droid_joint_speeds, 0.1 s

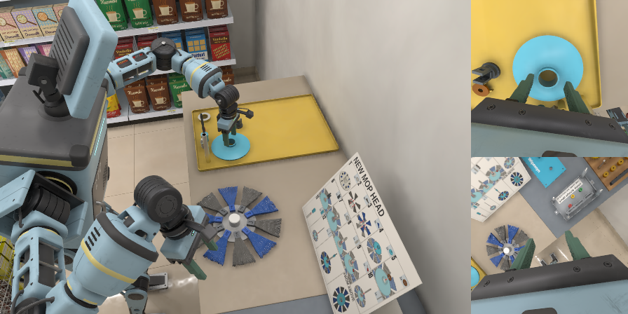R joints 135 73 -89 111 -90 104 -121, 437 -423 356, 32 -14 -94, -39 -92 0, 60. L joints 107 44 -106 90 -89 74 18, 520 268 60, -1 -1 -100, -47 -88 1, 60. Torso joints 478. Base. Camera 507 -802 1073, 2 69 -73, 100 -8 -5

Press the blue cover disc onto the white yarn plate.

[0.00, -0.01, 0.00, 0.00, 0.00, 0.00, 0.01, 0.45, -0.01, 0.00, 0.00, 0.00, 0.00, -0.01, -0.01, 0.45, 0.000, 0.000, 0.000, 0.00]
